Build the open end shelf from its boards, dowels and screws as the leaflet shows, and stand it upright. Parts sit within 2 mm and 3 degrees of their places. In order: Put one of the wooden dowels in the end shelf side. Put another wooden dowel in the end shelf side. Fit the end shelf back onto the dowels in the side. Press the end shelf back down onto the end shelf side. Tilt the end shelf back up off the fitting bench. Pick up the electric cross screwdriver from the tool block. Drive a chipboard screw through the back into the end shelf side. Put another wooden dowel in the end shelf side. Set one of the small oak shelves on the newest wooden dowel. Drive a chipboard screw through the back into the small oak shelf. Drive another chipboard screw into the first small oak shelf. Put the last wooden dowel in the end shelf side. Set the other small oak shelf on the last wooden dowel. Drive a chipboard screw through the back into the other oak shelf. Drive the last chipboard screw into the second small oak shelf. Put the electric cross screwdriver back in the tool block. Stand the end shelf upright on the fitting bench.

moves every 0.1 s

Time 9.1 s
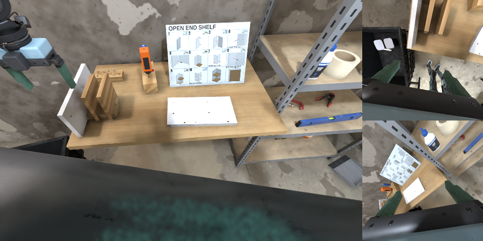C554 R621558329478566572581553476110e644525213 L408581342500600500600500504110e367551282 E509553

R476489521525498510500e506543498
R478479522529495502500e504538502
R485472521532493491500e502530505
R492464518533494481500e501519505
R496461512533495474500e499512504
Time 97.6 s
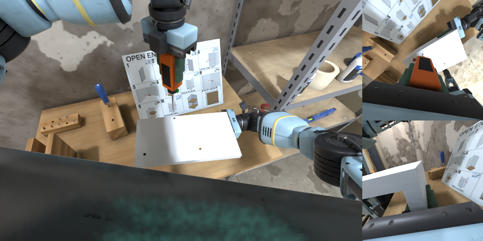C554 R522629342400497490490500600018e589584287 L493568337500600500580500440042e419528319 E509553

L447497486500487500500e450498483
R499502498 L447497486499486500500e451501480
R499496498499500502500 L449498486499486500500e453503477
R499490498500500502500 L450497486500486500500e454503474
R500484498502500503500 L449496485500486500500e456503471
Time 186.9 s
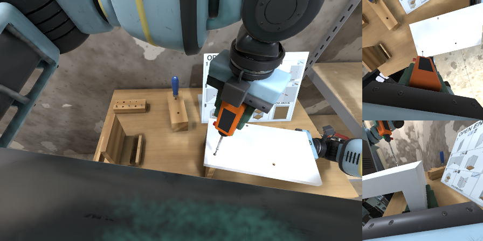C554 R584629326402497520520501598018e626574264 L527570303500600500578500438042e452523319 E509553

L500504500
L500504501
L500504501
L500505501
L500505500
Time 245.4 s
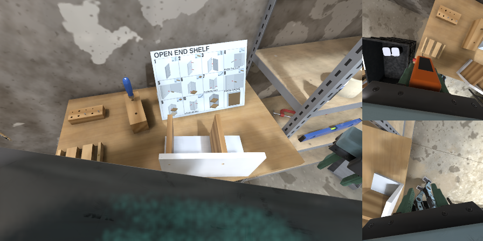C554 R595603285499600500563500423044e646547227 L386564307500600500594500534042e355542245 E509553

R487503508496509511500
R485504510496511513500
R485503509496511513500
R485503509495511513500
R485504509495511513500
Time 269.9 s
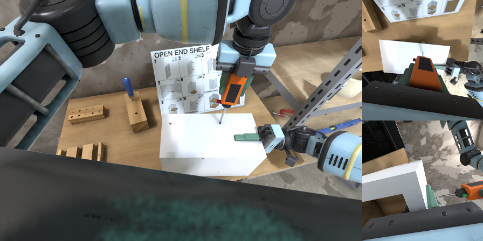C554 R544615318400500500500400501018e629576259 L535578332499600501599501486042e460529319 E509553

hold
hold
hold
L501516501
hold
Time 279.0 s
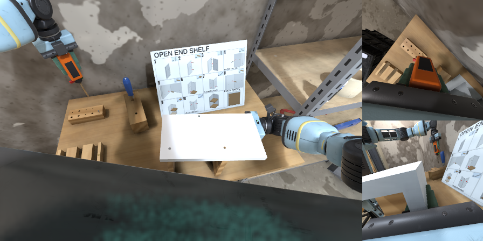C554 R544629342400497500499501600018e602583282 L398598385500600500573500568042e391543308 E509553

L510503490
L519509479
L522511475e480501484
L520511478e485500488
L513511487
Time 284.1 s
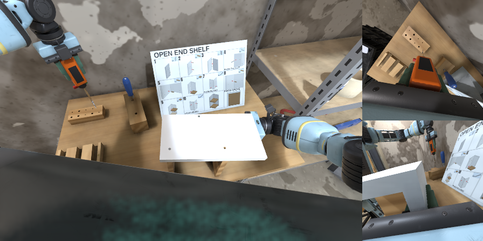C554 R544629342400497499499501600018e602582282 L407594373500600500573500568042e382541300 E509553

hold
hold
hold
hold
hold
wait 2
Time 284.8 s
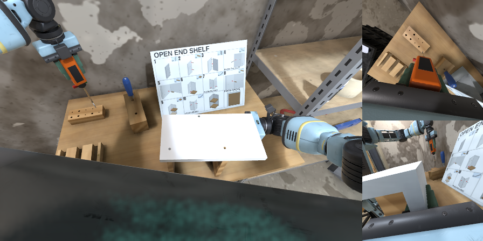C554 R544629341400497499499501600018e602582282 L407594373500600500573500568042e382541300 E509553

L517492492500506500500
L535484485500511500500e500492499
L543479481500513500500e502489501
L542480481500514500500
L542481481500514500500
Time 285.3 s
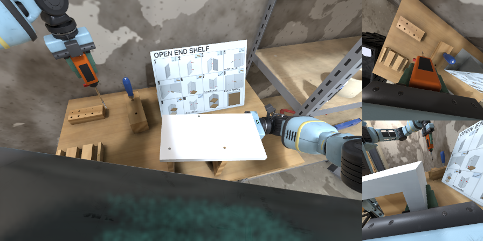C554 R544629342400497499499501600018e601583282 L426586365500600501586500551042e382538301 E509553

L542481481500514500500
L542481481499513500500
L542480481499513500500e513490510
L542480481500514500500e515488510
L541481481500514500500e517489511
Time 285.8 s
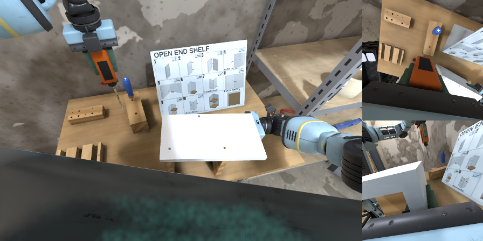C554 R544629342400497499499501600018e602583282 L448576354500600500596500527042e389534306 E509553

L542481482500513500500e519489512
L542482482500513500500e522490513
L542480481500513499500e523489512
L542480481500513499500e525488512
L542482481500514500500e528489512
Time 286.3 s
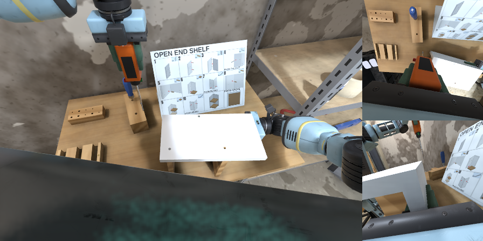C554 R544629341400497499499501600018e602582282 L471566343500600500600500503042e401527312 E509553

L542483481500514500500e530488511
L542485481500513500500
L543489480499513500500
L544492480500514500500
L544495480500514500500
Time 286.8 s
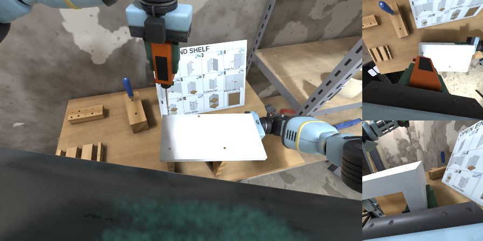C554 R544629342400497499499501600018e601583282 L492561334500600500598500480042e419523318 E509553

L544497480500513500500
L545498480500513499500e539494504
L545499479500514499500e540494502
L544500479500513500500e541496500
L545499479500513500500e543497497
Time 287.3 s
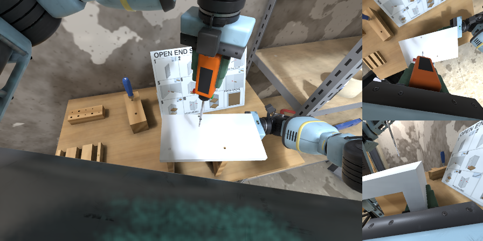C554 R544629341400497499499501600018e602583282 L518560321499600500589501454042e441520319 E509553

L545499480500513500500e543497495
L545499480500514499500e543498493
L541500480500513499500e540500491
L525498487500508500500e525499493
L508499496e508499497
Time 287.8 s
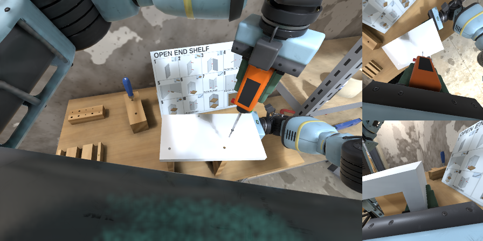C554 R544629342400497499499501600018e601583282 L537560312499600500578500437042e462519316 E509553

hold
hold
hold
hold
L498505495
L495511491
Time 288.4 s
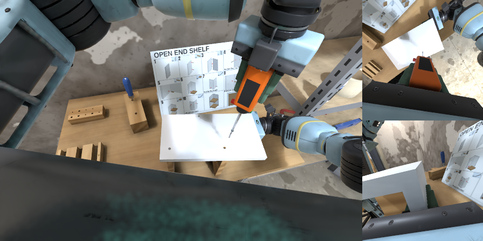C554 R544629342400497499499501600018e601583282 L537561312500600500578500437042e461520316 E509553

L495512491
L496511493
L498509496
L499507499
L500504500
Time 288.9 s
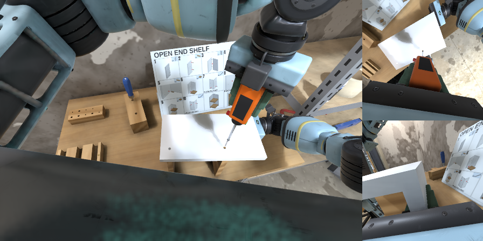C554 R544629342400497499499501600018e601583282 L535567309500600500578500437042e460523317 E509553

hold
hold
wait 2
L500500500
L501503500
L501505500
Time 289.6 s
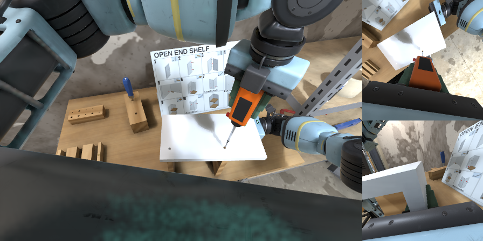C554 R544629342400497499499501600018e601583282 L535569309500600500578500437042e460524317 E509553

L500504500
L500504500
L500504501
L500504500
L500504500
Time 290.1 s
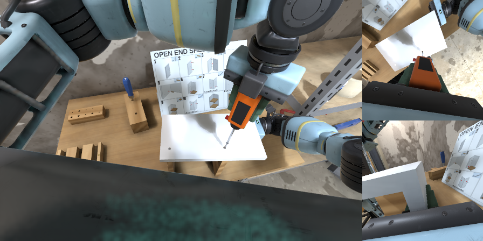C554 R544629342400497499499501600018e601583282 L535571309500600500578500437042e460525318 E509553

L500504500
L500504500
L500505500
L499505500
L499504500
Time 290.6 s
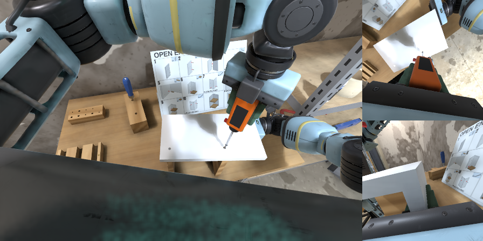C554 R544629342400497499499501600018e601583282 L535574309500600500578500437042e460527318 E509553

L500504500
L500505500
hold
hold
hold
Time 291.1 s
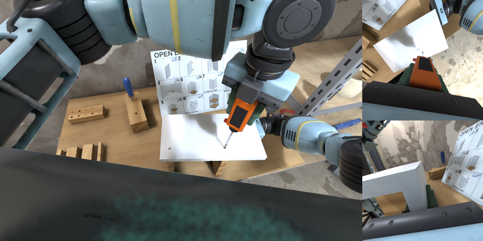C554 R544629342400497499499501600018e601583282 L535575309500600500578500437042e460527318 E509553

L500506500
L500509500
L500511500
L501512500
L501513500
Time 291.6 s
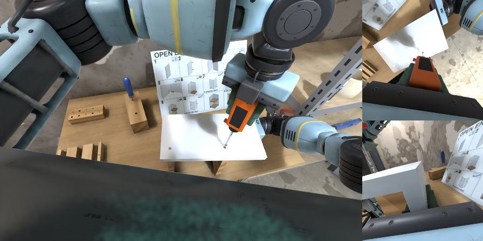C554 R544629342400497499499501600018e601583282 L535575309499600500578501438042e460528319 E509553

hold
L500514500
hold
hold
hold
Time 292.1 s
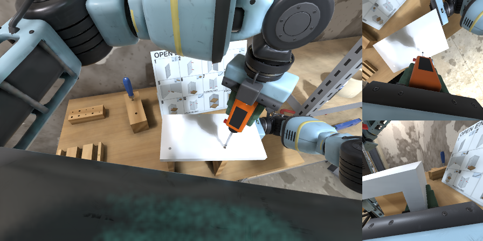C554 R544629342400497499499501600018e601583282 L535575309499600500578501438042e460528319 E509553

hold
L501513500
L501513500500501499500
hold
L501513500
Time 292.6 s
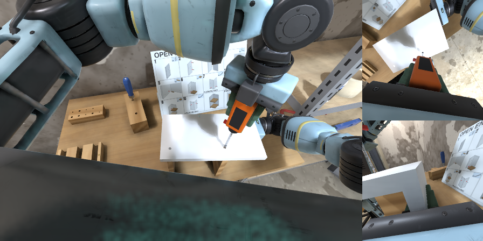C554 R544629342400497499499501600018e601583282 L535576309499600500578501438042e460528319 E509553

L501513501
L501513501
L501513500
L501514500
hold
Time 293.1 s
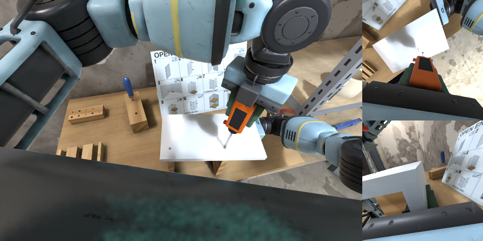C554 R544629342400497499499501600018e601583282 L535576309499600500578501438042e460528319 E509553

hold
hold
L501514500
hold
hold
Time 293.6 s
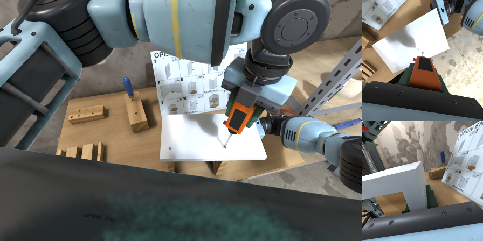C554 R544629342400497499499501600018e601583282 L535577309499600500578501438042e460529319 E509553

L501514501
hold
L501514500
hold
L501514500
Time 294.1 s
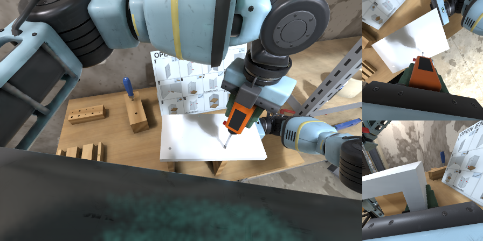C554 R544629342400497499499501600018e601583282 L535577309499600500579501438042e460529319 E509553

hold
hold
L501514500
hold
L501514501
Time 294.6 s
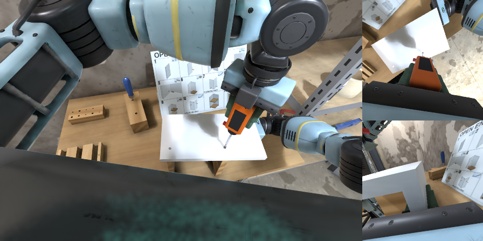C554 R544629342400497499499501600018e601583282 L535578309499600500579501438042e460529319 E509553

L501514501
hold
L501514500
hold
L501514500
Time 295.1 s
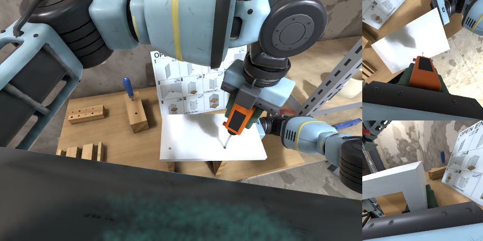C554 R544629342400497499499501600018e601583282 L535578309499600500579501438042e460529319 E509553

hold
L501514500
hold
L501514500
hold
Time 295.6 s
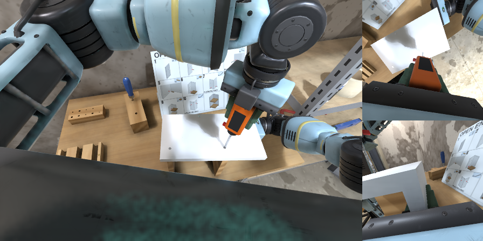C554 R544629342400497499499501600018e601583282 L535579309499600500579501439042e460529319 E509553

L501514501
L501514501
L501514500
L501514500
hold
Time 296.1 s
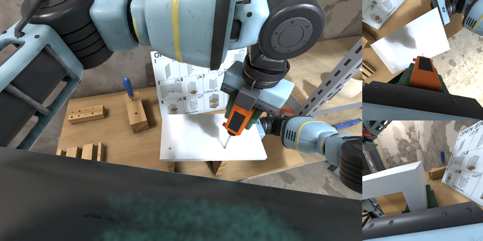C554 R544629342400497500499501600018e601583282 L535579309499600500579501439042e460530319 E509553

hold
hold
hold
L501513500
L501514500
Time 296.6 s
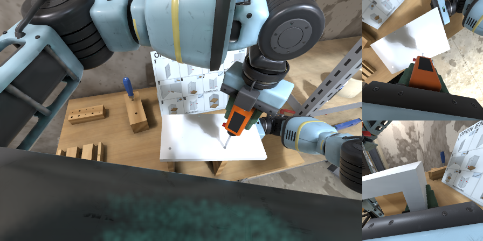C554 R544629342400497500499501600018e601583282 L535579309499600500579501439042e460530319 E509553

hold
L501514501
hold
L501515500
hold
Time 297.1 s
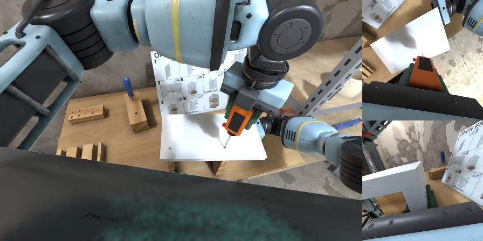C554 R544629342400497500500501600018e601583282 L535579309499600500579501439042e460530319 E509553

hold
hold
L501509501
L501502501
L500496500
L500488500
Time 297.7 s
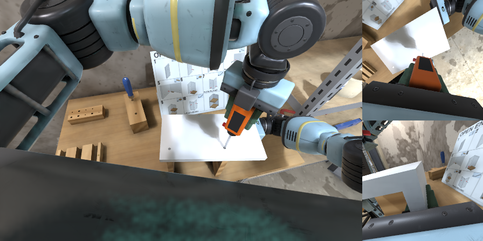C554 R544629341400497500500501600018e602583282 L535579309499600500578501437042e460530319 E509553

R500503499 L501475500
L500467500
L500477500
L500493500
hold
hold
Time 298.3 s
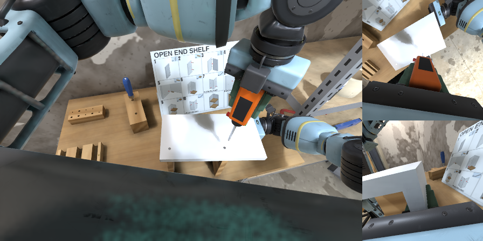C554 R544629342400497500499501600018e601583282 L535568309500600500578500437042e460525318 E509553

hold
hold
L500501501
L500502501
L500501501
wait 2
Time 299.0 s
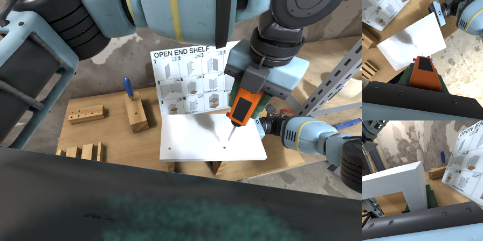C554 R544629342400497500499501600018e601583282 L535568309500600500578500437042e460525318 E509553

L490500510500508500500
L480500521500515500500
L475500525499518500500
L475500524499519501500
L476500524500519501500
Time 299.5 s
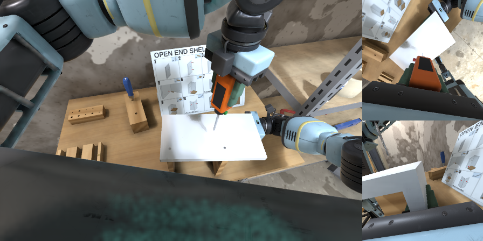C554 R544629342400497500500501600018e601583282 L525568320500600500556500417042e450527320 E509553

L476500524500518500500
L476500524500518500500e477502502
L476499524500519500500e479501501
L476499524500519500500e480502501
L476500524500519500500e481504501
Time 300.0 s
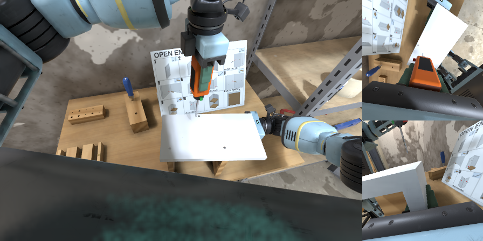C554 R544629342400497500500501600018e601583282 L512569333500600500524500403042e438529321 E509553

L476500524500519501500e482503500
L476499524500518501500
L476499524500518500500
L477500524500519500500e483497498
L477500523500519500500e484492497
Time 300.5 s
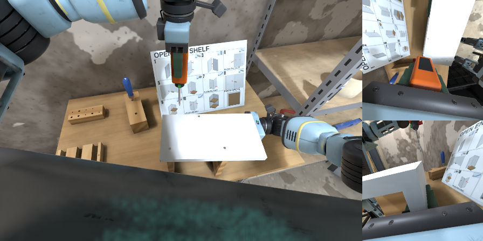C554 R544629342400497500500501600018e602583282 L499569345500600500489500401042e429530321 E509553

L476500523500519500500e485495497
L475502521500519500500e485501498
L476506518500519500500e485505498
L476509515500519500500e485506498
L475509513500518500500
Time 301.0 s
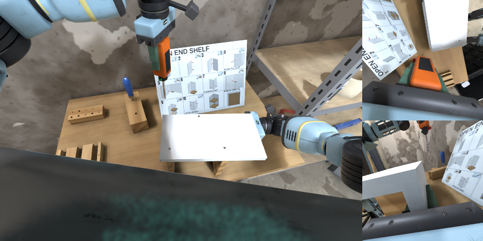C554 R544629342400497500500501600018e602583282 L486572356500600500455500411042e420531320 E509553

L475513510500518501500
L475515508500519501500
L474518505500519500500
L474519503499519500500
L474520502499518500500
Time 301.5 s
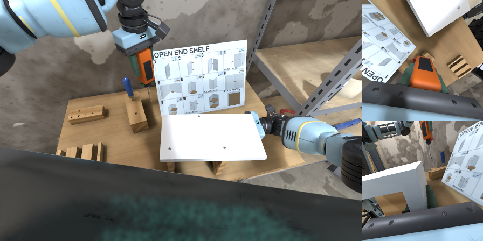C554 R544629342400497500500501600018e602583282 L472581359500600500427500432042e410537317 E509553

L474520503500518500500
L474521502500519500500
L474521502500519500500
L474520502500519500500e481507491
L476519502500517500500e484505491
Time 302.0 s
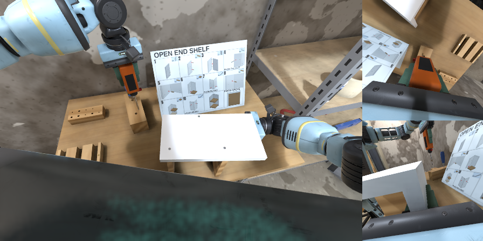C554 R544629341400497500500501600018e602583282 L458593360500600500408500461042e399542313 E509553

L485511501500510500500
L495503501500504500500
hold
hold
hold
hold
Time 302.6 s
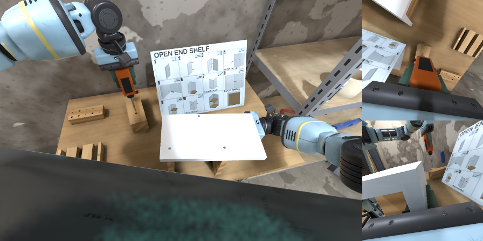C554 R544629342400497500500501600018e601583282 L455595360500600500406500467042e396544311 E509553

L500498500
hold
L500498500
hold
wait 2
L497506507
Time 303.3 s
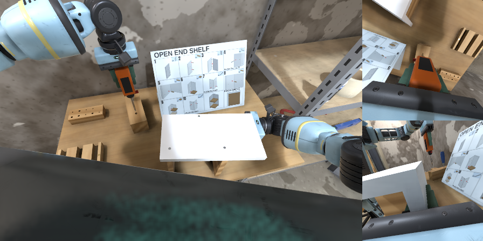C554 R544629342400497500500501600018e601583282 L455594360500600500406500467042e396543311 E509553

L495513514
L495515513
L497512509
L499509504
L500508501
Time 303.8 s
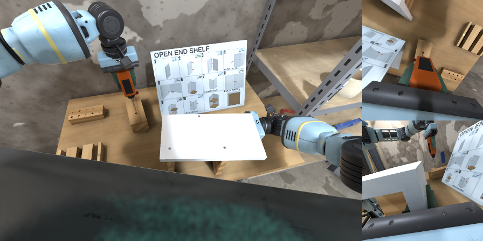C554 R544629342400497500500501600018e601583282 L453601366500600500406500467042e398546312 E509553

hold
hold
hold
L500501500
L501503499
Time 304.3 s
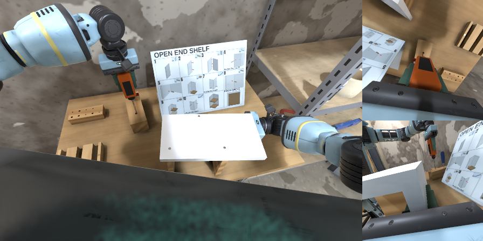C554 R544629342400497500500501600018e601583282 L453603365500600500406500467042e398547312 E509553

L501505499
L500505500
L500504501
hold
hold
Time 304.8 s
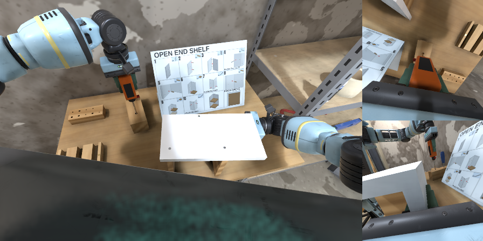C554 R544629342400497500500501600018e601583282 L454605365500600500406500467042e398548312 E509553

L500499500
L500501500
L500510500
L500520500
L501525500
L501523501
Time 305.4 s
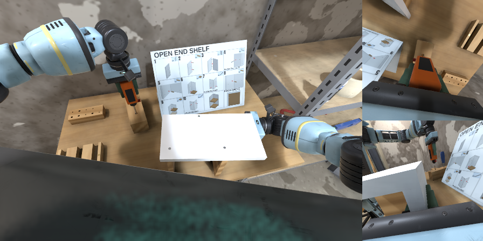C554 R544629342400497500500501600018e601583282 L453612365500600500406500467042e398552312 E509553

L501518501
L501512500e500502501
L501508500
L501506501
hold
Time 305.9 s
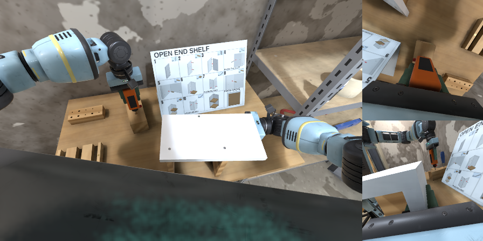C554 R544629342400497500500501600018e602583282 L453619365499600500406499467042e399554312 E509553

hold
L500499501500500500500
hold
hold
hold
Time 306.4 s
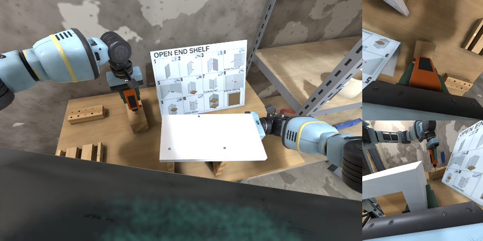C554 R544629341400497500500501600018e602583282 L453619365499600500406499467042e399554312 E509553

R496490500501500495500 L500499500500500499530
R492477500501500490500 L501500500500500500500
R489466500501499486500 L500494500
R489462501500500485500 L499481499
R488460501500500485500 L499467499
